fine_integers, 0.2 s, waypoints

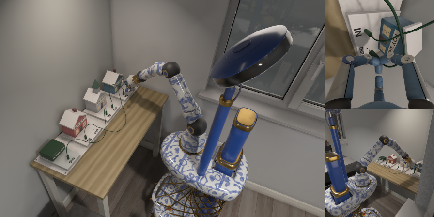R 692 -243 134, 65 -27 -71, 64 -30 71, 1, tips 0 -9 130, 8 1 133, -8 2 133. Base. Camera -133 962 1277, 29 -67 -68, -88 -47 9
69247,-24333,13427,20486,13168,5758,105,0,-872,12988,818,144,13320,-840,162,13309,0,0,0

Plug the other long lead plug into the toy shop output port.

69234,-24341,13410,20429,13184,5780,0,0,-304,12632,-781,-446,12080,742,-428,12062,57,39,1
